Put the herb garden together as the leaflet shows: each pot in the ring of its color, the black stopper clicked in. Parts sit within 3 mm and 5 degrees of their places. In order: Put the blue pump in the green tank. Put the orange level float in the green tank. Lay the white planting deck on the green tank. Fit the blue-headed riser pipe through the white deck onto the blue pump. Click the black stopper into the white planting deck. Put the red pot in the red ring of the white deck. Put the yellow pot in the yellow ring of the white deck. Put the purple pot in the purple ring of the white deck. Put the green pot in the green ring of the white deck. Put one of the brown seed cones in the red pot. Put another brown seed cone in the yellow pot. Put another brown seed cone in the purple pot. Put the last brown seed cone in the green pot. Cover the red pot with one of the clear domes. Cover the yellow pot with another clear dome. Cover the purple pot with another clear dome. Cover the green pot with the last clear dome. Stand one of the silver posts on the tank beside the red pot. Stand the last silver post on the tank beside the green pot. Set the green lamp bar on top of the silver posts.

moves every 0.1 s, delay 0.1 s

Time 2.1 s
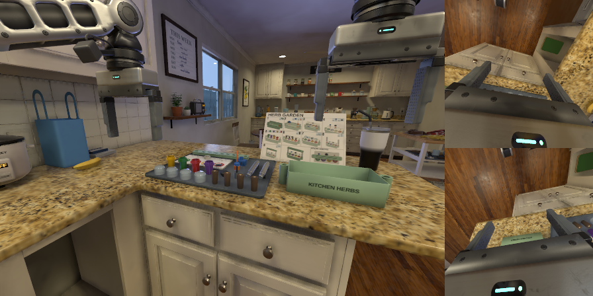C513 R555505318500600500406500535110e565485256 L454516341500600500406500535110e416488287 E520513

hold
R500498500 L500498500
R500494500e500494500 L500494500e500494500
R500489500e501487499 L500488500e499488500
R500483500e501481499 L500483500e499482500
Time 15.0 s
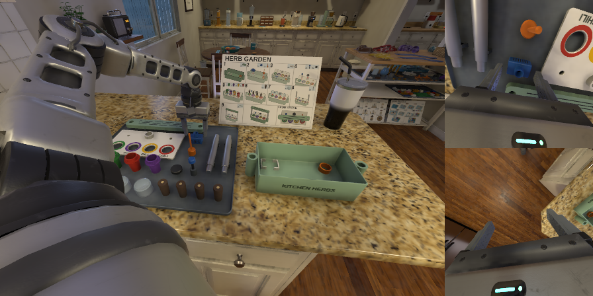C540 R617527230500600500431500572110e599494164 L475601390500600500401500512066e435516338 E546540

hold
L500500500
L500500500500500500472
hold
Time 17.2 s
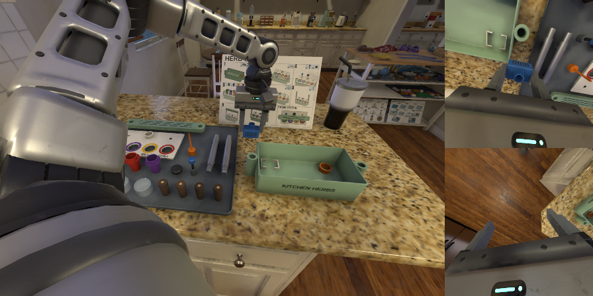C540 R617527230500600500431500572110e599494164 L526578363499600500401499512049e462498337 E546540

L537526481e532516505
L527537487e529518504
L515537493e521517504
L506529497e511515504
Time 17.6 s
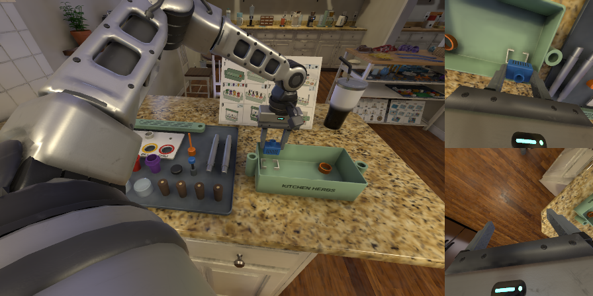C540 R617527230500600500431500572110e599494164 L541590355499600500401499512049e477503338 E546540

L501516500
L499505500
L499500500
hold
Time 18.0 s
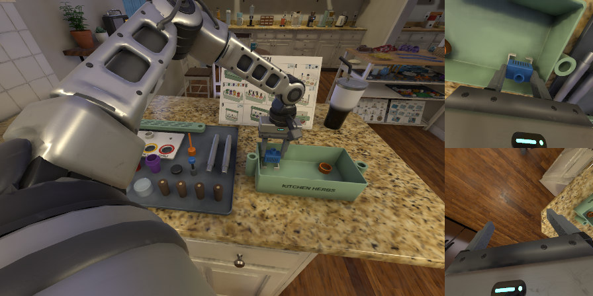C540 R617527230500600500431500572110e599494164 L542596355500600500401500512049e480507339 E546540

L500501500
L500506500
L499511500500501501500
L499511500
L500510500
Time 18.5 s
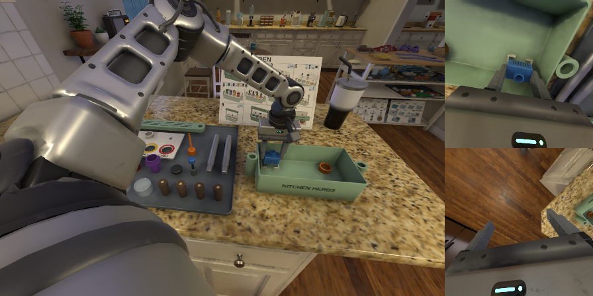C540 R617527230500600500431500572110e599494164 L541598355500600500401500512049e481508340 E546540

L499509500
L499507500500500499500
L499504500
hold
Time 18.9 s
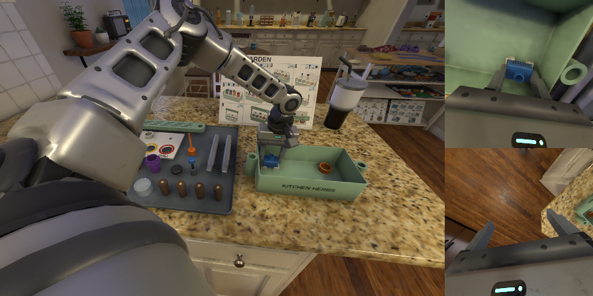C540 R617527230500600500431500572110e599494164 L541602355500600500401500512049e481510340 E546540

hold
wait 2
L499500500500500500510
L499500500500500500509
hold
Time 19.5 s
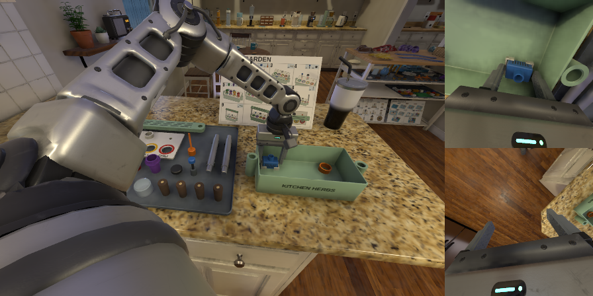C540 R617527230500600500431500572110e599494164 L541603355500600500401500512059e481510340 E546540

hold
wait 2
L501488500
L501474500
L499460500
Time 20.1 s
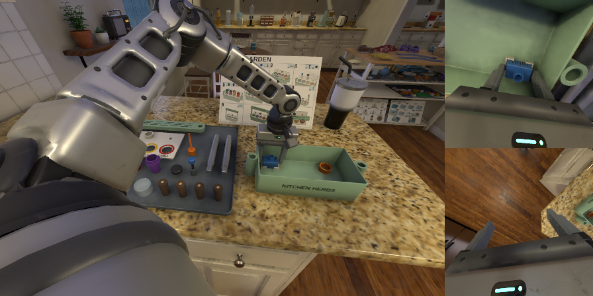C540 R617527230500600500431500572110e599494163 L541601355500600500401500512058e481509340 E546540

L494452501
L484451504501501500500
L473457506503502500492
L462470509505504499500
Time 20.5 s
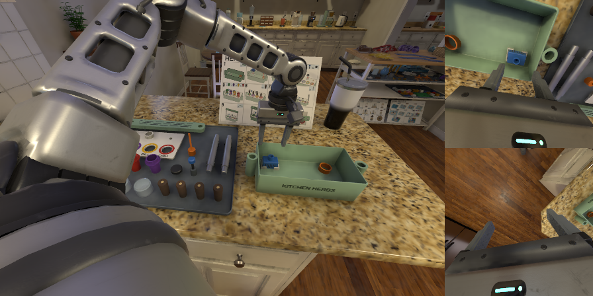C540 R617527230500600500431500572110e599494164 L538582356501600501401501513058e473500338 E546540

L454483512508506498495
L449496513509506498500e442507496
L448503512508506499495
L448507512507506499500
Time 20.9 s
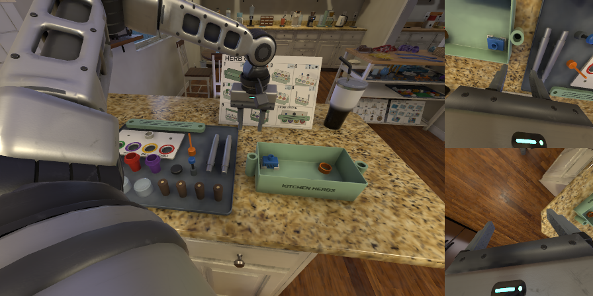C540 R617527230500600500431500572110e599494164 L519573361504599512402502521046e450498336 E546540

L450508512507505499495
L456508511506504499500
L464506509506504500500
L467505508506504500494
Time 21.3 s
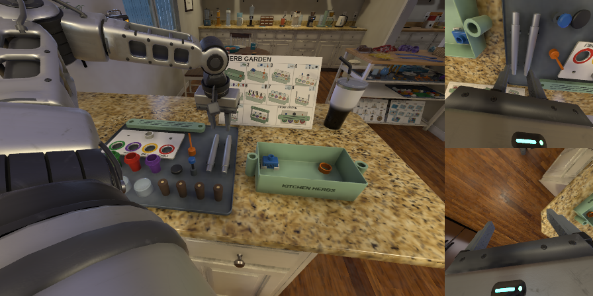C540 R617527230500600500431500572110e599494164 L498576365508597521404502528036e426511332 E546540

L471506508505504500500e475585488
L474508507505504499500e488582485
L473508507505503500500
L471508506505502500500
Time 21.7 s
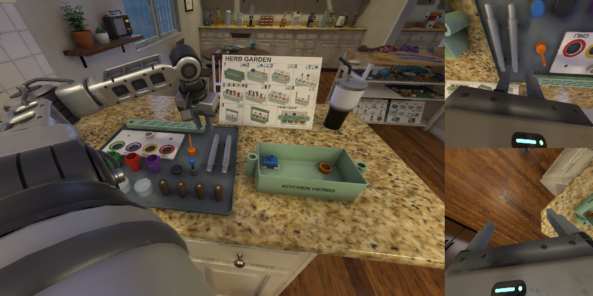C540 R617527230500600500431500572110e599494163 L486578369512595528406502535030e415544326 E546540

L473509506
L477513505501500501500
L486509504
hold
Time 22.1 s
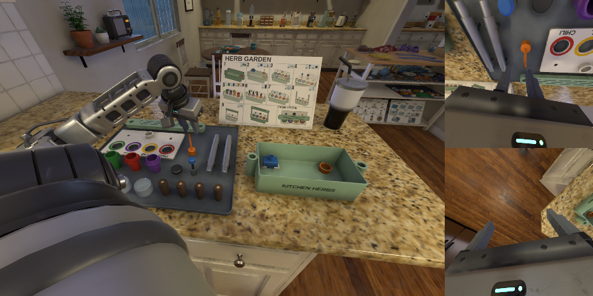C540 R617527230500600500431500572110e599494164 L475583371513594532407500537030e413560317 E546540

L499500500
hold
L500502500
L499508500
